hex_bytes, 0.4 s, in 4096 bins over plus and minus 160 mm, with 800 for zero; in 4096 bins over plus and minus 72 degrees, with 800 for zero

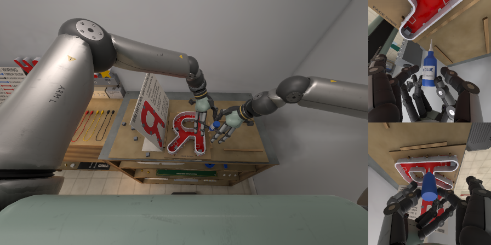R 157 502 337, -45 86 22, -13 19 -97, 28, tips 0 -24 144, 23 80 144, 0 22 146, -23 87 141. L 134 516 358, 38 84 -39, 71 0 70, 45, tips 0 33 145, 23 -90 139, 0 -30 147, -23 -89 139. Base. Head 0 55. Camera 729, 0 82 57, 100 0 0

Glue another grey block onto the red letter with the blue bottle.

800800800800800800E408008008008008008008008008008007EA80B7FA80176F800800800A1F80080080080078C7A48008008008007977B2800800800800800
